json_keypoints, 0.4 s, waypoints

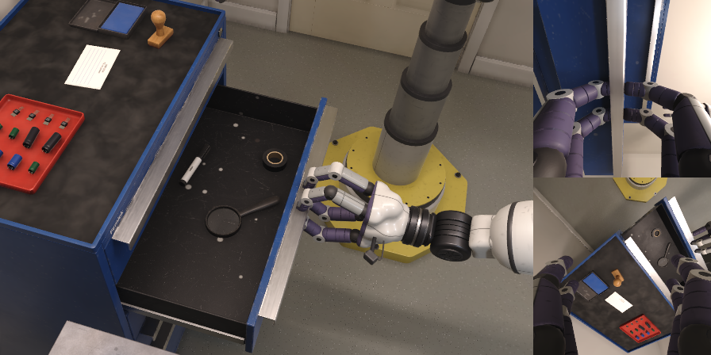R 649 -186 1070, 0 0 -100, -3 100 0, 202, tips 29 -117 235, 29 116 235, -29 116 235, -29 -116 235. L 660 218 720, 64 -77 1, 0 1 100, 0, tips 29 12 207, 29 -11 210, -29 -11 210, -29 12 207. Camera 1182 769 1740, -38 -49 -79, -82 57 5
{"right": {"points": [648.8, -186.8, 1189.7, 652.2, -297.2, 1069.2, 645.7, -75.6, 1070.1], "thumb": [29.5, -116.6, 234.7], "index": [29.5, 116.4, 234.7], "middle": [-29.5, 116.4, 234.7], "ring": [-29.5, -116.4, 234.7]}, "left": {"points": [583.8, 310.1, 719.2, 660.4, 217.9, 729.9, 660.5, 217.8, 709.9], "thumb": [29.5, 12.3, 207.0], "index": [29.5, -11.0, 209.9], "middle": [-29.5, -11.0, 209.7], "ring": [-29.5, 12.5, 207.3]}}

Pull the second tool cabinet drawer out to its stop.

{"right": {"points": [648.7, -186.4, 1189.9, 652.1, -297.0, 1069.8, 645.5, -75.4, 1070.1]}, "left": {"points": [545.9, 357.2, 718.8, 622.2, 264.6, 728.8, 622.2, 264.6, 708.8], "thumb": [29.5, 1.3, 200.4], "index": [29.5, 10.8, 195.8], "middle": [-29.5, 11.1, 195.5], "ring": [-29.5, -8.4, 195.1]}}
